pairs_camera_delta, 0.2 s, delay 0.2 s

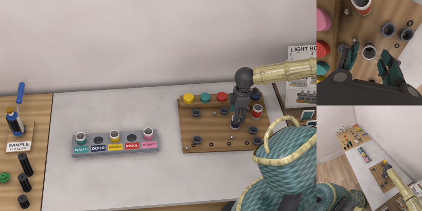R 353 40 1910, 0 67 75, 9 74 -66, 60. Base. Camera 1551, 0 -66 -75

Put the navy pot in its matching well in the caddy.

position x=+1 y=+15 z=+18 rotation rx=+0.0 ry=+0.0 rz=+0.0 | base forward=+0 left=+0 turn_left=+0.0
